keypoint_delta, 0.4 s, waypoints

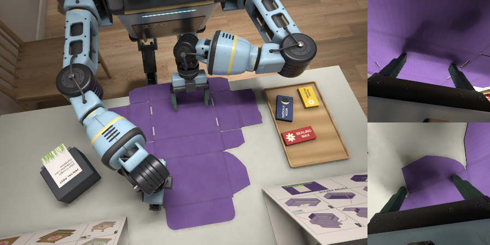R -86 769 140, 0 100 4, 7 -4 100, 110. L 12 766 428, 6 90 -42, 99 0 14, 100. Base. Camera 784, -1 91 42, 100 2 0

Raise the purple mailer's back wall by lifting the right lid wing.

R499499506500500501500498501 L501511498498503504498501504 B500500500
